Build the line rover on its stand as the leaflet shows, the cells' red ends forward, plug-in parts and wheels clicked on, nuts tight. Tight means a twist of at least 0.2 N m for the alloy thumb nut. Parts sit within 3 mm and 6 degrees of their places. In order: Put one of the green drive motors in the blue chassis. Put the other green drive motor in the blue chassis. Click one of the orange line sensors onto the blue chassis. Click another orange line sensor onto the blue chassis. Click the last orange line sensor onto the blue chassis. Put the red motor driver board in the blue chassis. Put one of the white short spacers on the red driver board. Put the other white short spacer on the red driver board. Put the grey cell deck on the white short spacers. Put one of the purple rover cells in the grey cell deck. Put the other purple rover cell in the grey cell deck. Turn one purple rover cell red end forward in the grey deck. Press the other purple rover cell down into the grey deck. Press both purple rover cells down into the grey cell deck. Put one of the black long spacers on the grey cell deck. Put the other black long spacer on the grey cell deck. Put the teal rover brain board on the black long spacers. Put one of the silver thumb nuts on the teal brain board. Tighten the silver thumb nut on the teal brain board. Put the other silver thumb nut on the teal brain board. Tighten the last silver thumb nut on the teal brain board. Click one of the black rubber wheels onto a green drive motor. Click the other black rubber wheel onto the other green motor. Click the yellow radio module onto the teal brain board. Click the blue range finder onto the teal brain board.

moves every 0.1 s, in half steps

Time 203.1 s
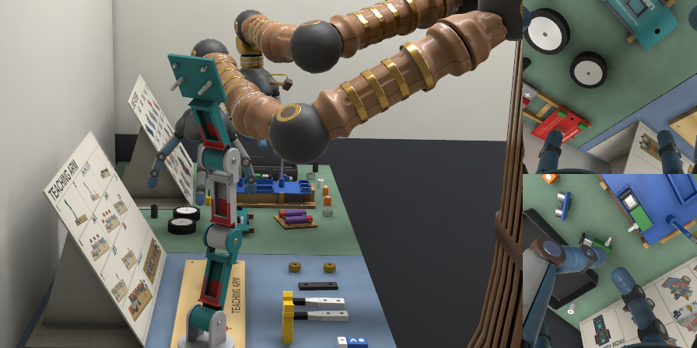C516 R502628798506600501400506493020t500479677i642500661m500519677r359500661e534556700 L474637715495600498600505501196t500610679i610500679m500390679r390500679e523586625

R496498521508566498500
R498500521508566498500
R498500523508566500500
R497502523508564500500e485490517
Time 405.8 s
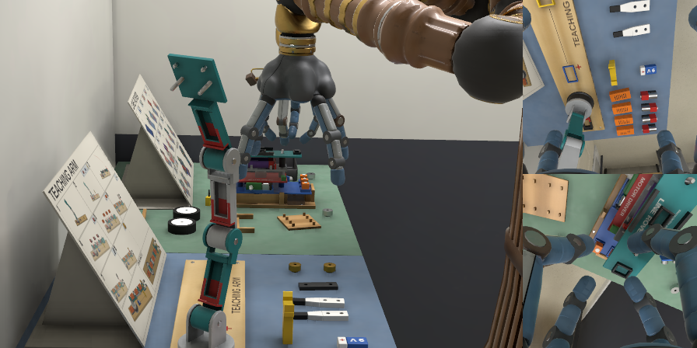C516 R523620765500600501520499598051t500466679i537500679m500537679r464500679e540511671 L518593603500600500580500560196t500610679i610500679m500390679r390500679e577537519

R521500463500432500500t500506500i488500500m500489500r506500500e532500469
R521502463498434500500t500504500i494500500m500494500r506500500e534498465
R523504461500434500500t500502499i498500499m500498499r503500499e536500468
R527510462500432498500t500506498i495500497m500494497r508500497e536502466
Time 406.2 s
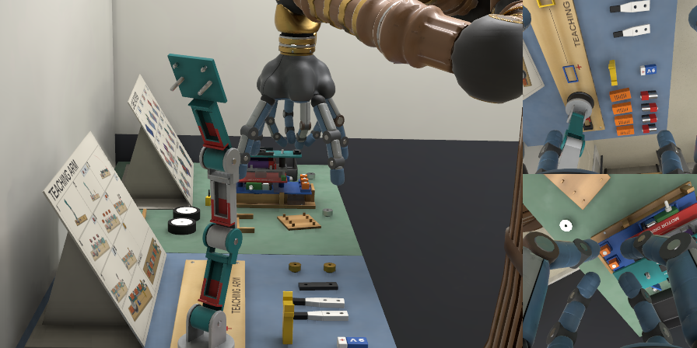C516 R528620756499600501468499595037t500472679i529500679m500529679r471500679e548510664 L518593603500600500580500560196t500610679i610500679m500390679r390500679e576537519

R537520462500434498500t500501500i498500500m500499500r502500500
R546532464498438500500
R554546477498456500500m500501501
R559556488500476500500t500499500
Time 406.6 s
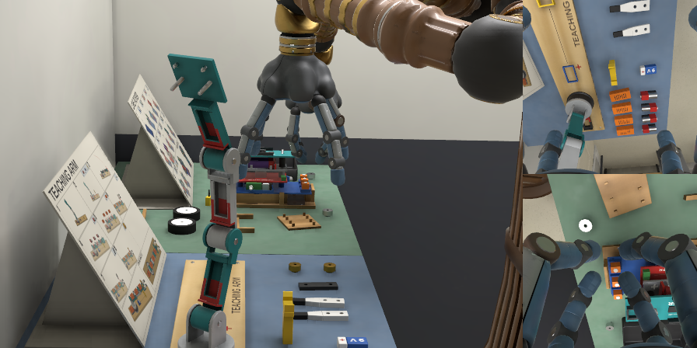C516 R538629749500600500434500575035t500473679i528500679m500528679r472500679e554516656 L518593603500600500580500560196t500610679i610500679m500390679r390500679e576537519

R556564497500490500500e502554491
R551566500e495552497
R537556501
R521542502
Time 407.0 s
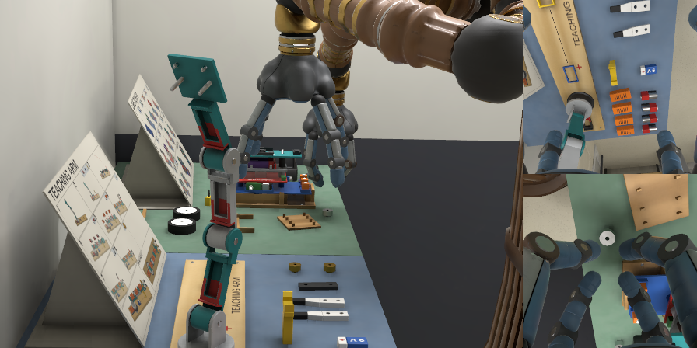C516 R547642749500600500432499573036t500472679i528500679m500528679r472500679e554528655 L518593603500600500580500560196t500610679i610500679m500390679r390500679e576537519

R511522502
R504506501
hold
hold
R501516504
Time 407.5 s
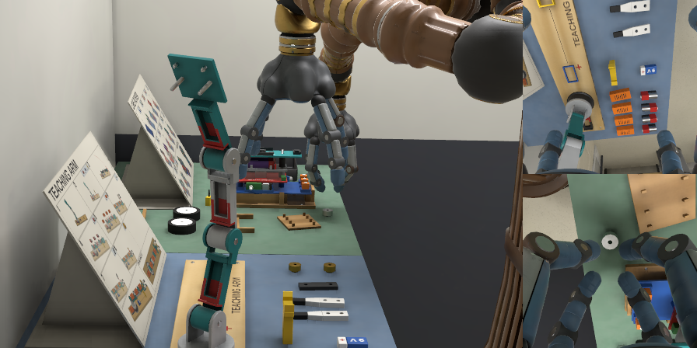C516 R547644748500600500432500573036t500472679i528500679m500528679r472500679e554531655 L518593603500600500580500560196t500610679i610500679m500390679r390500679e576537519

R501534504
R502544502
R500546502
R502542502
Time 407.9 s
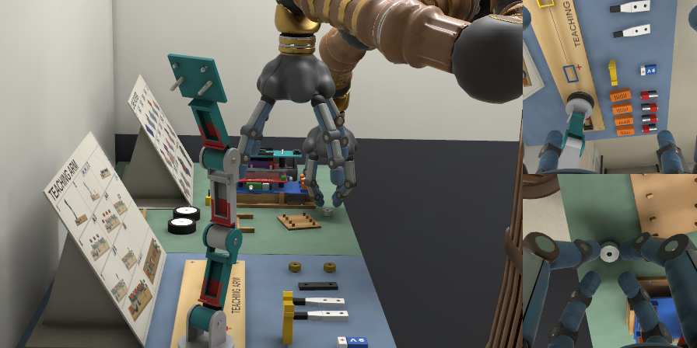C516 R547654749500600500432500573036t500472679i528500679m500528679r472500679e553539655 L518593603500600500580500560196t500610679i610500679m500390679r390500679e576537519

R502534502e497524505
R502526502e495512505
R502520502e499514504
hold
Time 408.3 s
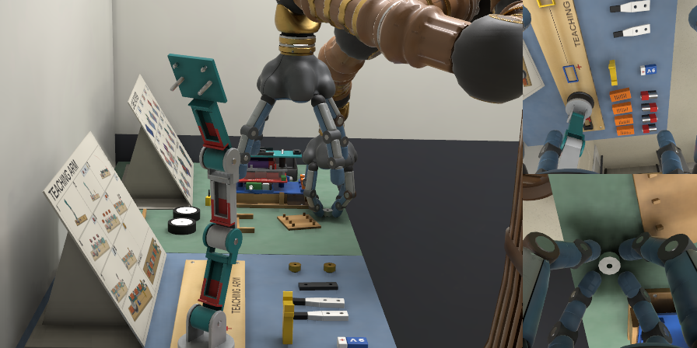C516 R547660749500600500432500573036t500472679i528500679m500528679r472500679e552543656 L518593603500600500580500560196t500610679i610500679m500390679r390500679e576537519

R502502502
Rt500503500i497500500m500497500r504500500
Rt500505500i495500500m500495500r506500500
Rt500505500i495500500m500495500
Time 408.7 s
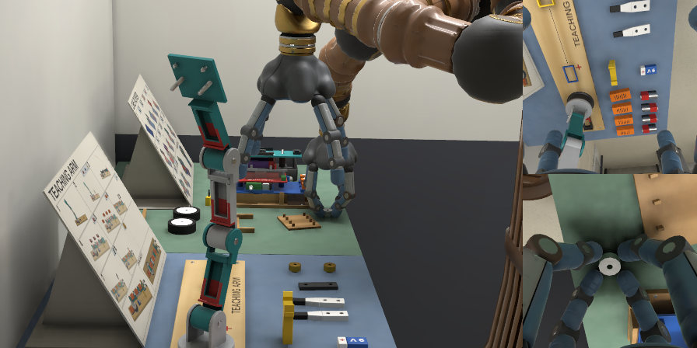C516 R547660749500600500432500573029t500476679i525500679m500525679r476500679e552544656 L518593603500600500580500560196t500610679i610500679m500390679r390500679e576537519

Rt500505500i494500500m500495500r506500500
Rt500505500i494500500m500495500r506500500
Rt500505500i494500500m500495500r506500500
Rt500501500i498500499m500499500r503500499
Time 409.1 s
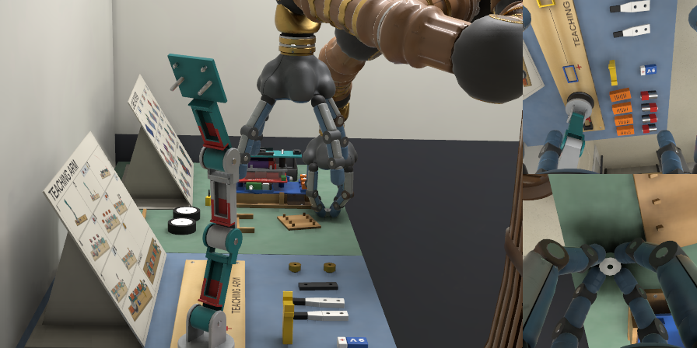C516 R547660749500600500432500573022t500480680i521500680m500521680r480500681e552544656 L518593603500600500580500560196t500610679i610500679m500390679r390500679e576537519

Rt500505497i491500495m500492496r509500495
Rt500509494i485500491m500486492r516500491
Rt500513493i481500489m500481489r520500488
Rr519501489
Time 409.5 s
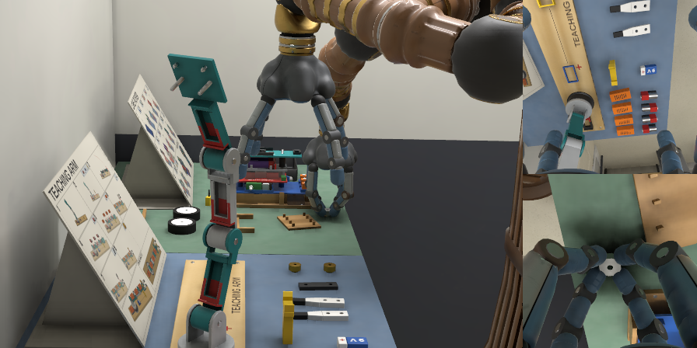C516 R547660749500600500432500573018t500481678i519501679m499519678r481498679e552544656 L518593603500600500580500560196t500610679i610500679m500390679r390500679e576537519

Rt500511494m502483490
Ri482497490r518503490
Ri482496490r517503491
hold
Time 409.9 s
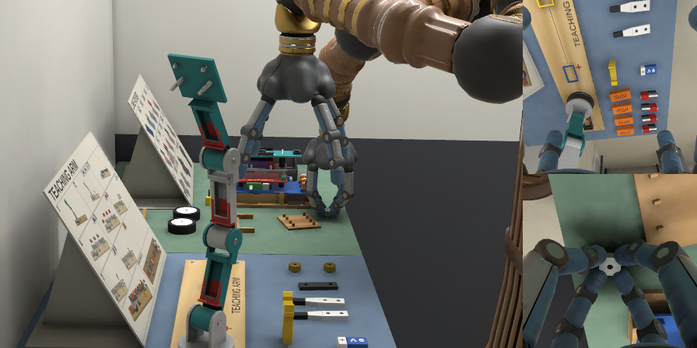C516 R547660749500600500432500573018t500481678i519501679m498518678r482500679e552544656 L518593603500600500580500560196t500610679i610500679m500390679r390500679e576537519

R502496502m504485492
R502478502
R500454502
R490428502r516500491
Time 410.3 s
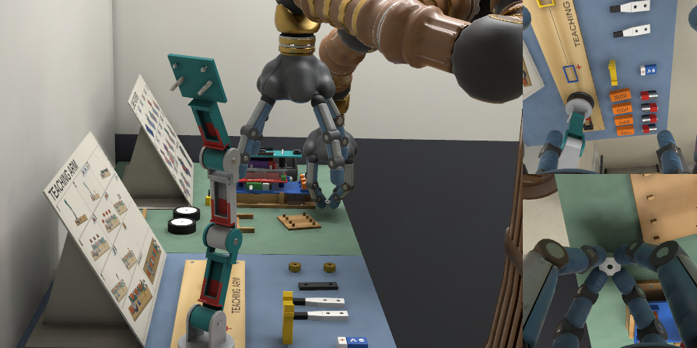C516 R547653749500600500432500573018t500481678i519500679m499519678r482501679e553540655 L518593603500600500580500560196t500610679i610500679m500390679r390500679e576537519

R478408502e502412500
R466406505500496500500
R459416510500490498500
R457430521500470498500i482500490m499485492r517498491
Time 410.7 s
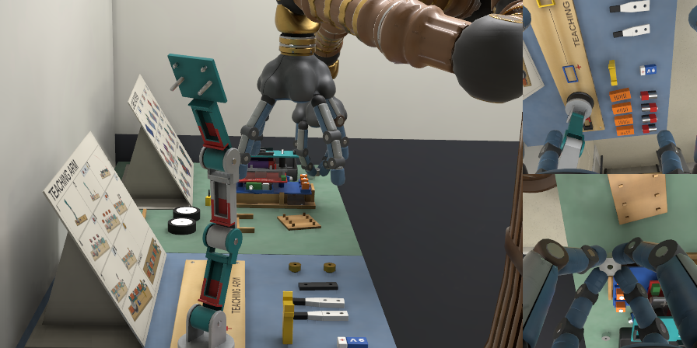C516 R539633750500600500427500568018t500481678i519498679m502518678r482501679e553523656 L518593603500600500580500560196t500610679i610500679m500390679r390500679e576537519

R457442531500450500500e483474518
R461458539500440500500e473490526
R467470539500434500500e471502526
R473480540500432502500i483501491m500485492r517497490e470510524
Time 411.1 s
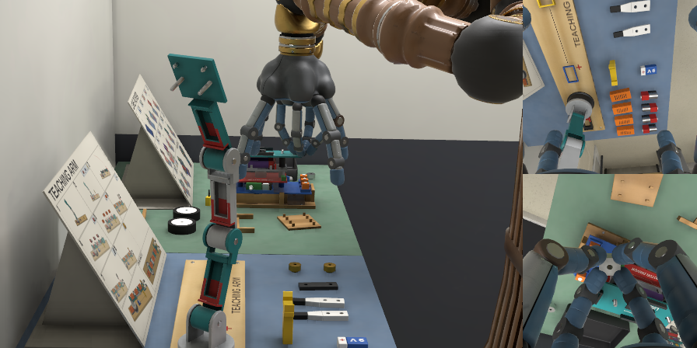C516 R531625758500600500404500527018t500481678i519498678m501519678r482501679e548520661 L518593603500600500580500560196t500610679i610500679m500390679r390500679e576537519

R477484539500434502500e470512524
R478486541500434500500e469512527
R480488541500434500500e469512529
R477490539500434502500e471510528
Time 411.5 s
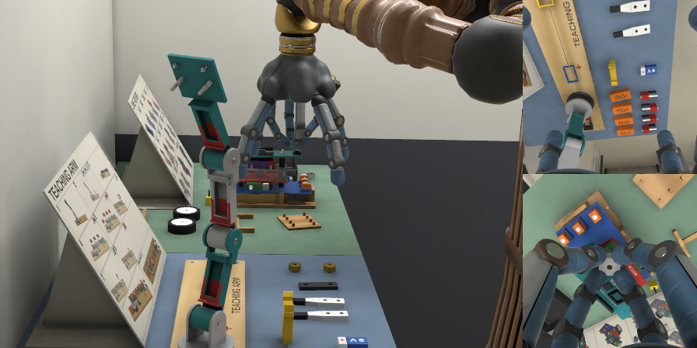C516 R525622766500600499403500476017t500481678i518498678m500518678r481500679e540522668 L518593603500600500580500560196t500610679i610500679m500390679r390500679e576537519

R477490539500434502500i484502490m500486492e471508530
R479494539502436502500e475512528
R483500536502440502500e477514527
R487508525500456500500i485503492r518497489
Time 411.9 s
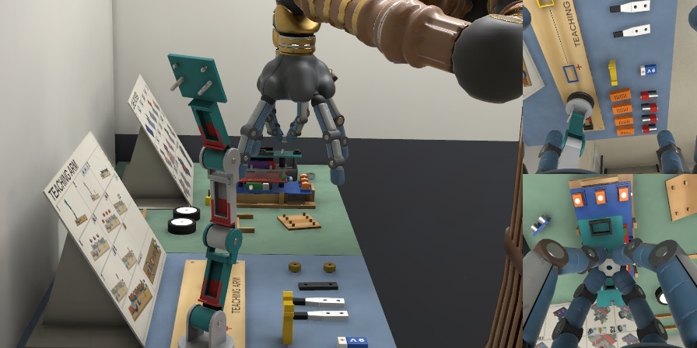C516 R521621774500600500424499435017t500481678i518499678m499519678r481500679e534524675 L518593603500600500580500560196t500610679i610500679m500390679r390500679e577537519

R493514516500474500500
R500512508
hold
hold
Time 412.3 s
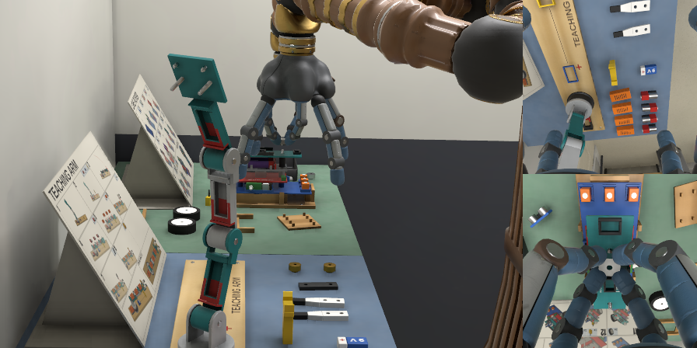C516 R520623775500600500430500429017t500481678i518499678m499519678r481500679e533526677 L518593603500600500580500560196t500610679i610500679m500390679r390500679e577537519

hold
R502506502
R502512502500500502500
R502512502i484503492m503486493r518496490
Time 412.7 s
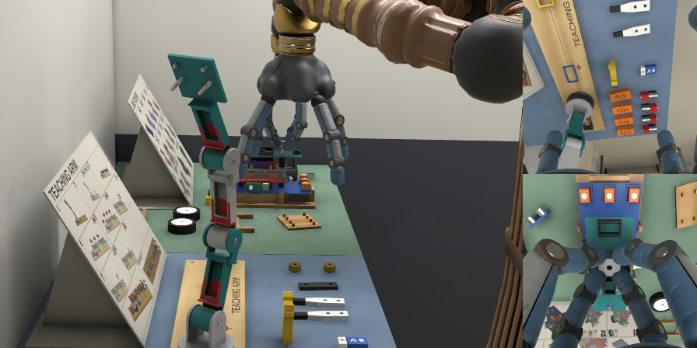C516 R520625775499600500430499429017t500481678i518499678m499519678r481500679e533527676 L518593603500600500580500560196t500610679i610500679m500390679r390500679e577537519

R502508502
R502508502
R503510504
R503512504
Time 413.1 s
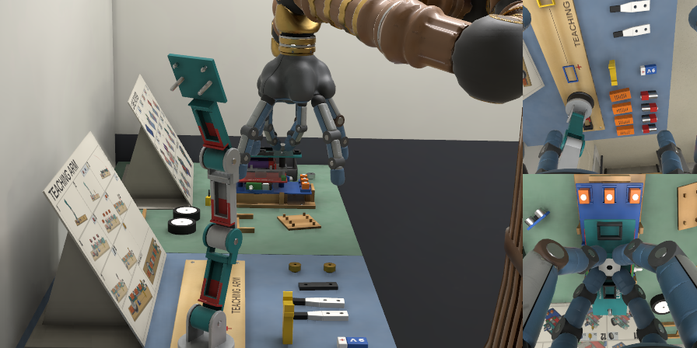C516 R520627775499600500430499429018t500481678i518499678m499519678r481499679e533529676 L518593603500600500580500560196t500610679i610500679m500390679r390500679e577537519

R502510502
hold
hold
R502502502500538500500e500492502
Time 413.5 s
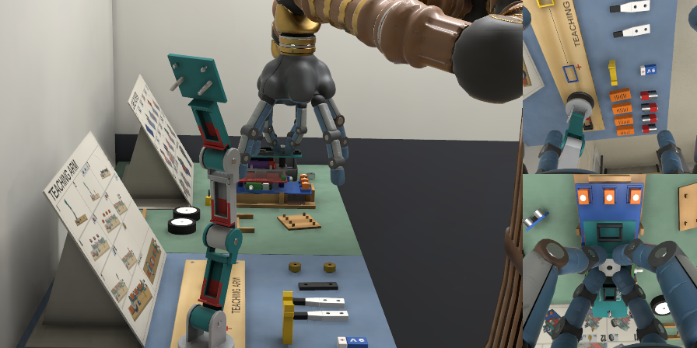C516 R520628775499600500427499432017t500481678i518499678m499519678r481499679e532530676 L518593603500600500580500560196t500610679i610500679m500390679r390500679e577537519

R502502502500578500500
R502502502498592500500e498484502
R502502502498592500500
R502502502498592500500e497484507
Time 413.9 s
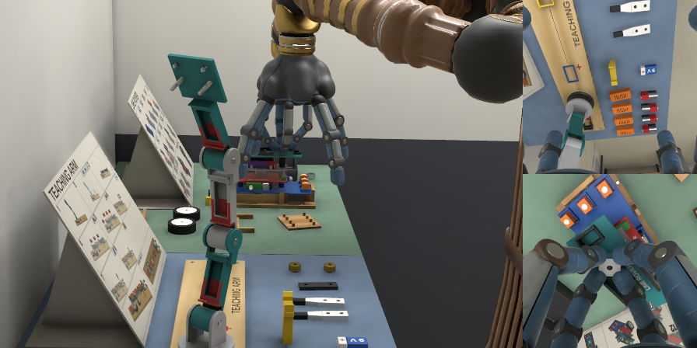C516 R520628775499600500400499494017t500481678i518499678m499519678r481499679e532526677 L518593603500600500580500560196t500610679i610500679m500390679r390500679e577537519

R502502502498592500500
R500502502498592500500t500512493i484504491m503485492e497486507
R500502502498592500500
R502502502498592500500e499486504
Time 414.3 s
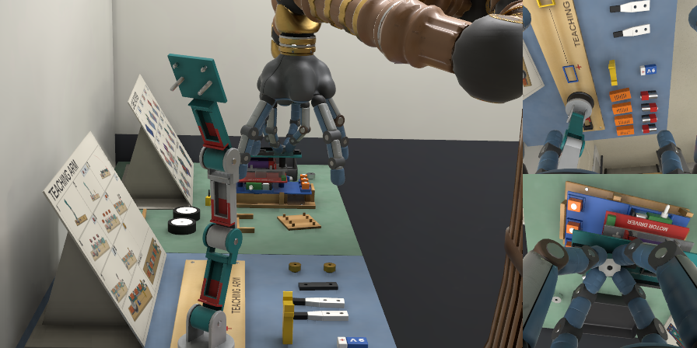C516 R520628775499600500421499561017t500482678i518499678m499519678r481499679e532522679 L518593603500600500580500560196t500610679i610500679m500390679r390500679e577537519

R500502502498590500500
R500502502498590500500e499488504
R500502502500592500500
R500502502498592500500e499488504
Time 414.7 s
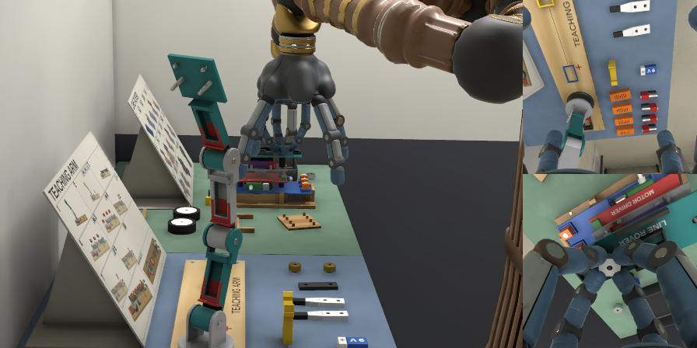C516 R520628775499600501479499598017t500482678i518500678m499519678r481499679e531520680 L518593603500600500580500560196t500610679i610500679m500390679r390500679e576537519

R500502502498592500500
R501502504498592500500e498490502
R502502502498590500500
R502502502498590500500e499488504
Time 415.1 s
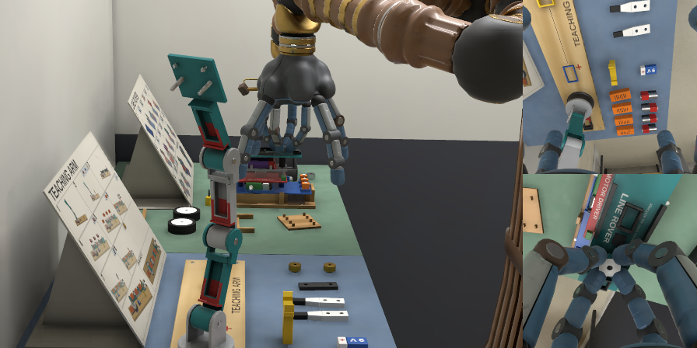C516 R520628775499600500547500588017t500482678i518500678m499519678r481499679e531517681 L518593603500600500580500560196t500610679i610500679m500390679r390500679e576537519

R500502502500592500500
R502502502500592500500e501490504
R502502502498592500500
R502502502498592500500t499511494m504485492
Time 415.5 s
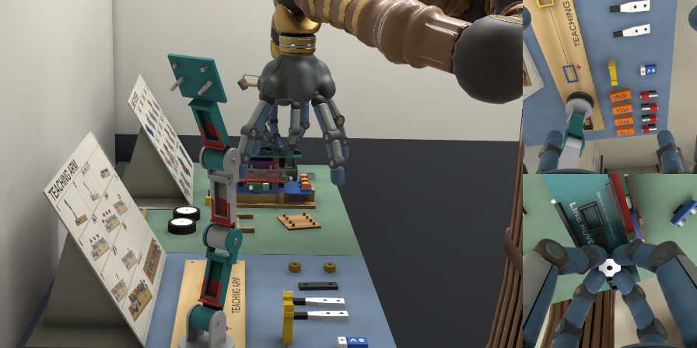C516 R520628776499600500593501536017t500482678i518500678m499519678r481499679e531514682 L518593603500600500580500560196t500610679i610500679m500390679r390500679e577537519

R502502502500590500500e500492502
R502502502500590500500
R502502502498592502500e499492504
R502502502498592502500
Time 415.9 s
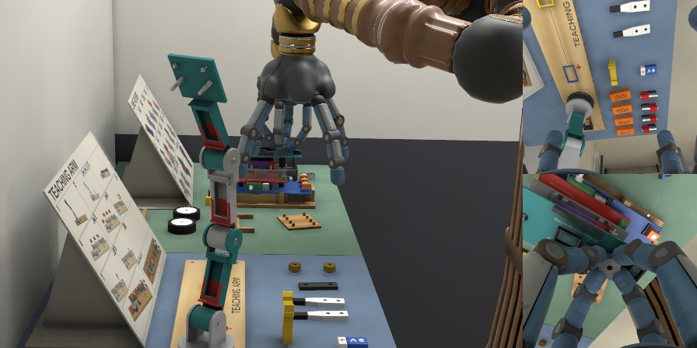C516 R520628775499600500594501467017t500482678i518500678m499519678r481499679e531512683 L518593603500600500580500560196t500610679i610500679m500390679r390500679e577537519

R502502502498592500500e499494504
R502502502500590498500
R502502502500590500500e501496504
R502502502498592500500
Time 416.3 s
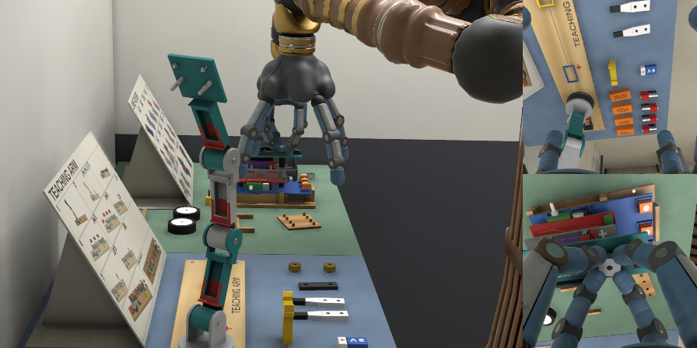C516 R520628775499600500550501414017t500481678i518500678m499519678r481499679e531510684 L518593603500600500580500560196t500610679i610500679m500390679r390500679e577537519

R502502502498584500500e499494504
R502502502500548500500
R502502502500514500500
hold
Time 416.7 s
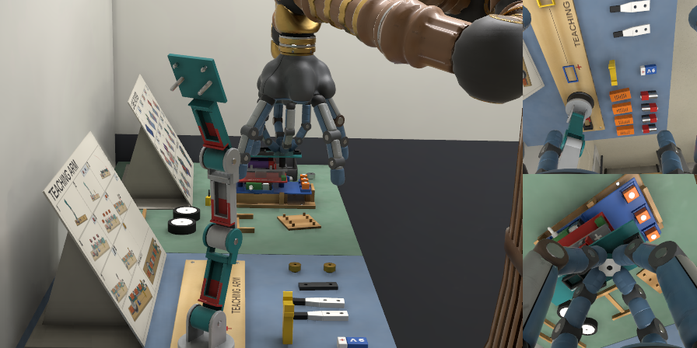C516 R520628775499600500522500402017t500482678i518500678m499519678r481499679e531509685 L518593603500600500580500560196t500610679i610500679m500390679r390500679e577537519

hold
Rt499508496i489503494m503490495r513497493
Rt500502499i497501499m501497499r504499499
Rt500499500i501500500m500501500r499500500
Rt500499500i501500500m500501500r499500500
Rt500498499i502500499m500502499r498500499
Rt500498500i502500500m500502500r498500500
Rt500497500i504500500m500503500r497500500
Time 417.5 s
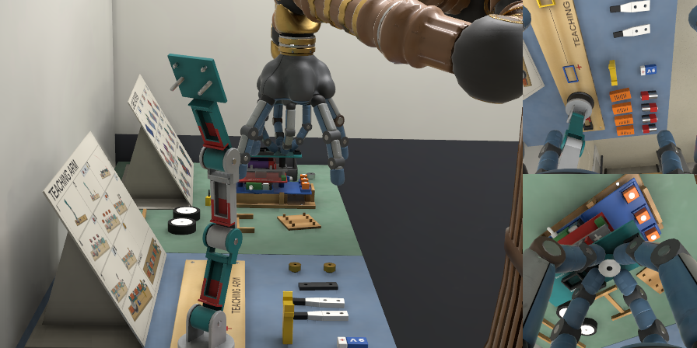C516 R520628775499600500522500402023t500479678i520499678m499521678r478499679e530509685 L518593603500600500580500560196t500610679i610500679m500390679r390500679e577537519

Rt500498500r498500500
Rt500499500i504500501
hold
R502498502i504501501
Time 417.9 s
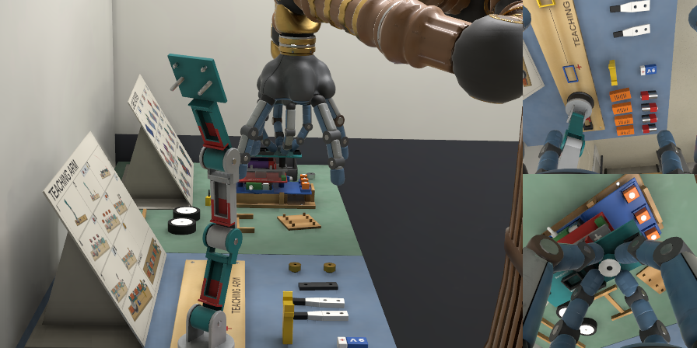C516 R520628775499600500522500402027t500477678i522499678m499523678r477499679e530509685 L518593603500600500580500560196t500610679i610500679m500390679r390500679e577537519

R502492502
R500488502500492498500
R501492504500456498500r499500500e501498496
R503498504500422500500t500499500i499500500e500502498
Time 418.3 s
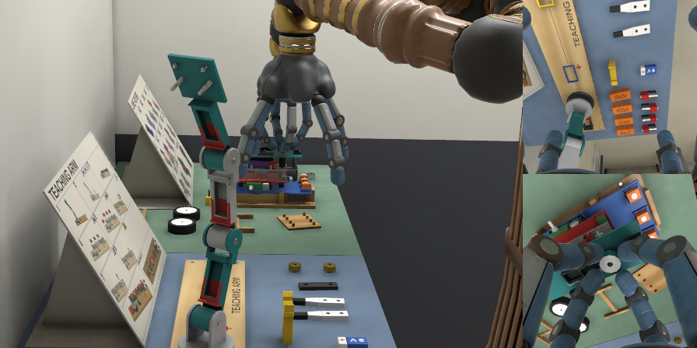C516 R520627775500600500536500407027t500477678i525500679m499524678r476499679e531508684 L518593603500600500580500560196t500610679i610500679m500390679r390500679e577537519

R502500502500408500500i499500500m501501500
R502500502500406500500e501506496
R502500502500406502500
R503498504500406502500e500506500
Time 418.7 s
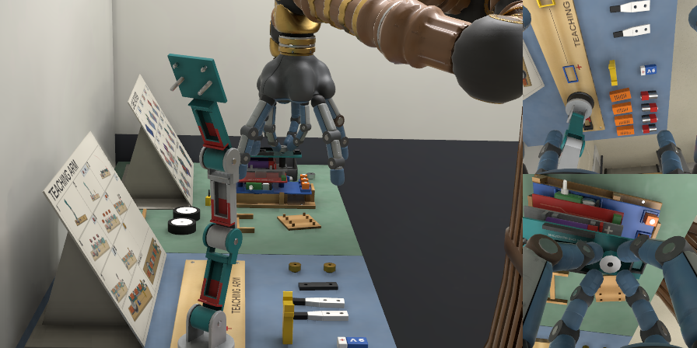C516 R520627775500600500589500454029t500476678i525500679m500524678r476499679e531509684 L518593603500600500580500560196t500610679i610500679m500390679r390500679e577537519

R503500504500406500500
R502500502500408500500e500506498
R502500502500408500500
R502498502500406500500t500499501e500508500
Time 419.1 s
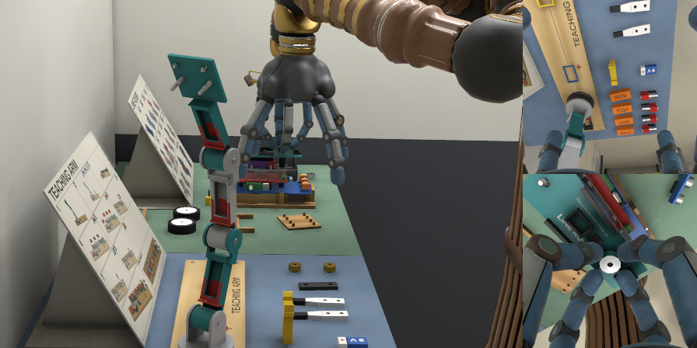C516 R520627775500600500597500524029t500476678i525500679m500524678r476499679e531511683 L518593603500600500580500560196t500610679i610500679m500390679r390500679e577537519

R502500502500406500500
R503500504500406500500e500504498
R503500504500406500500
R502500502500406500500e500508500
